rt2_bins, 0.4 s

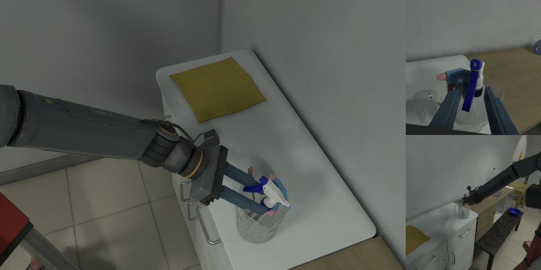R 548 444 153, 82 20 -54, 26 -96 4, 41. Camera 594 41 869, -27 56 -78, 90 43 0

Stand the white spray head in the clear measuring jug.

0 112 124 138 128 128 128 172
